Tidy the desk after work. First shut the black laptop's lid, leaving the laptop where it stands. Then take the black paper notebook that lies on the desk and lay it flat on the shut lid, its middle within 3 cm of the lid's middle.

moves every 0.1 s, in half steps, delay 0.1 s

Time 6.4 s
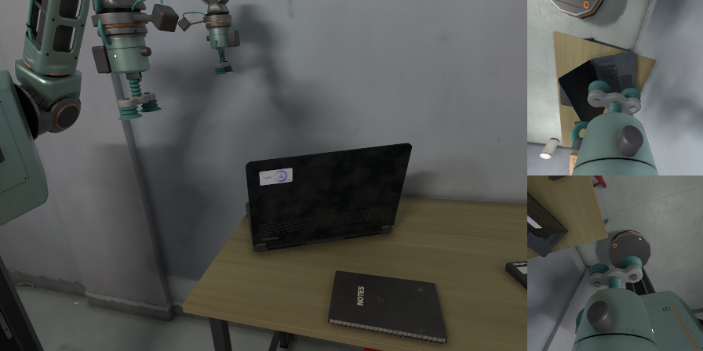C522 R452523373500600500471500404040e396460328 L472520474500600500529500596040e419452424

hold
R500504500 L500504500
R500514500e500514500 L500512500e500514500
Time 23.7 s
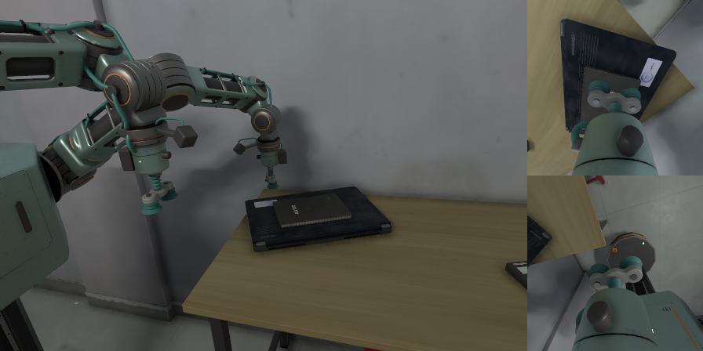C522 R452561373500600500471500404040e396497328 L497599471500600500487500599040e449519425

hold
hold
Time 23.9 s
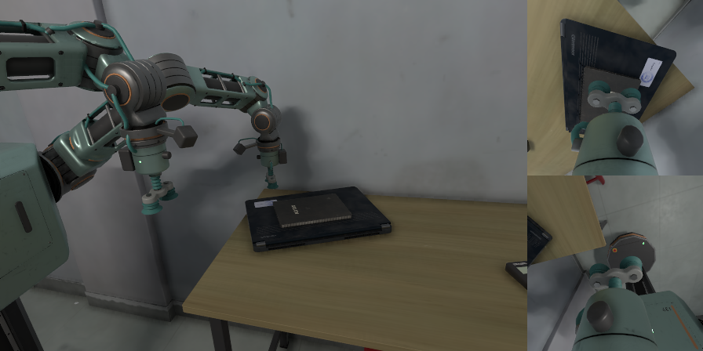C522 R452561373500600500471500404040e396497328 L497599471500600500487500599040e449519425

done
